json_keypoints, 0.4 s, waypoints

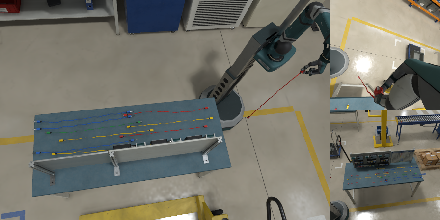R 285 -258 1632, -46 -34 -82, 79 27 -55, 1, tips 16 35 124, 16 57 125, 7 45 63. Base. Camera 253 -1484 2802, -22 32 -92, 63 76 11
{"arm": {"points": [339.9, -216.5, 1730.5, 276.7, -260.5, 1637.9, 293.6, -254.7, 1626.1], "thumb": [16.3, 34.6, 123.6], "index": [16.0, 57.0, 125.0], "middle": [6.8, 45.1, 62.8]}, "base": [0.0, 0.0, 0.000]}

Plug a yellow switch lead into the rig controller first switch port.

{"arm": {"points": [337.5, -217.2, 1731.0, 274.9, -261.1, 1637.9, 290.7, -255.7, 1626.9], "thumb": [18.3, 64.6, 110.3], "index": [23.0, 23.7, 106.1], "middle": [6.8, 45.2, 62.8]}, "base": [-111.0, -12.7, 0.236]}
